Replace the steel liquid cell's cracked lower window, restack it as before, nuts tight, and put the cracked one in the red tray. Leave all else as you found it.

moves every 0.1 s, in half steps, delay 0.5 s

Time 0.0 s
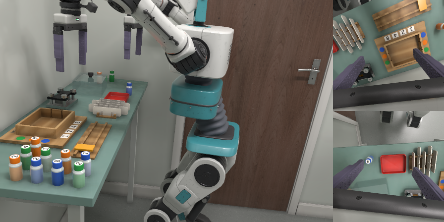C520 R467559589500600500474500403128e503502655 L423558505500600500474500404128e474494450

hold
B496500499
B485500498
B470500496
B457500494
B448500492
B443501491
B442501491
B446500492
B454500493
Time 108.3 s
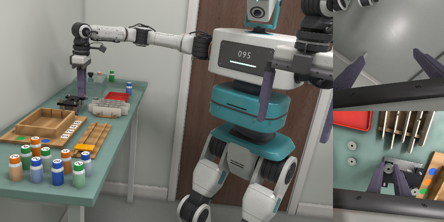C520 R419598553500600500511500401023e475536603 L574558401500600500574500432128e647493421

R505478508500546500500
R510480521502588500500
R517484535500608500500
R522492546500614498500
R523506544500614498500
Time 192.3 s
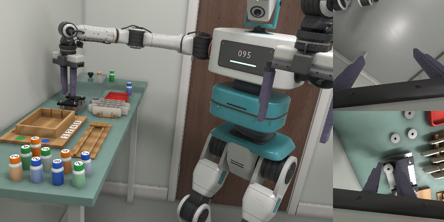C520 R405599554500600500590500456033e470538592 L574558401500600500574500432128e647493421

R500500500500384500500
R500500500500384500500
R500500500500382500500
R500500500500382500500e500494502
R500500500500384500500
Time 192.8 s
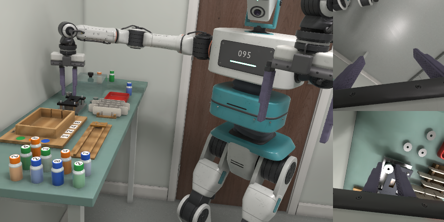C520 R405599554500600500597500525033e470538592 L574558401500600500574500432128e647493421

R500500500500384500500
R500502500500384500500
R500500500500384500500
R500500502500384500500
R500500502500384500500
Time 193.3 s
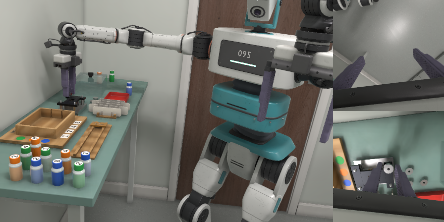C520 R405599554500600500519500598033e470538591 L574558401500600500574500432128e647493421

R500500500498384500500
R500500500500382498500
R500500500500382500500
R500500498500384500500
R500500500500384500500e500492500 Le500500502
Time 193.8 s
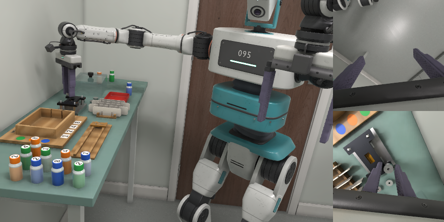C520 R405599554500600500428500569033e470538592 L574558401500600500574500432128e647493421

R500500500500384498500
R500498500500384500500
R500500498500386500500
R500500502500402500500
R500500500500422500467
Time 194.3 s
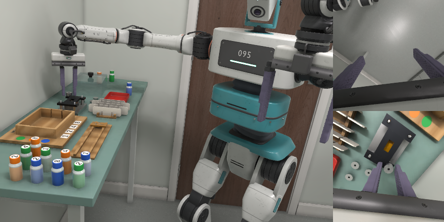C520 R405599554500600500411500454033e470538592 L574558402500600500574500432128e647493421

R500500500500454500500
R500500500500482500500
hold
R500500500
hold
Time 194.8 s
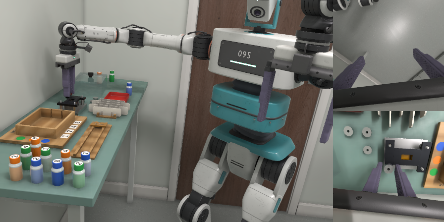C520 R405599554500600500492500400033e470537592 L574558401500600500574500432128e647493421

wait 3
R500500500500548500500
R500500500500596500500
R500500500500612500500
R500500500500614500500
R500500500500614500500
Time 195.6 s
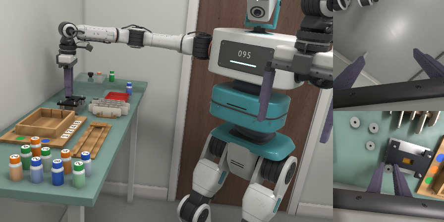C520 R405599554500600500507500400023e470537592 L574558401500600500574500432128e647493421

R500500500500614500500
R500500500500614500500e500494498 Le500502500
R500500500500612500500
R500500500500612500500
R500500500500614500500
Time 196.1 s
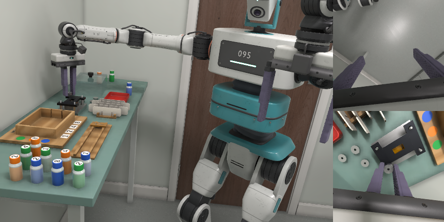C520 R405599554500600500433500426023e470538592 L574558401500600500574500432128e647493421

R500500500500614500500
R500500500500614500500
R500500500500614500500
R500500500500614500500
R500500500500614500500
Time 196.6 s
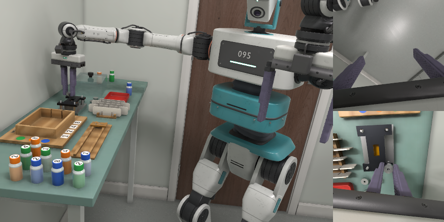C520 R405599554500600500406500535023e470537592 L574558401500600500574500432128e647493421

R500500500500614500500
R500500500500612500500e498494500
R500500500500612500500 Le500504498
R500500500500614500500
R500500500500614500500
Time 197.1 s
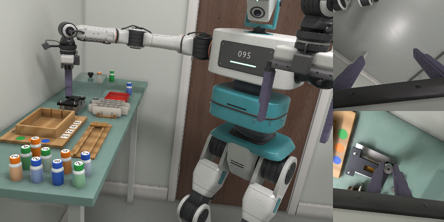C520 R405599554500600500488500599023e470538592 L574558401500600500574500432128e647493421

R500500500500614500500
R500500500500614500500e498494500
R500500500500614500500
R500500500500606500510
R500500500500566500500
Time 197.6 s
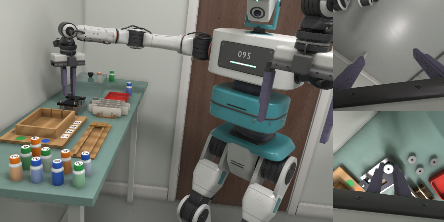C520 R405599554500600500583500556023e470538592 L574558401500600500574500432128e647493421

hold
hold
hold
hold
R500500500500492500500
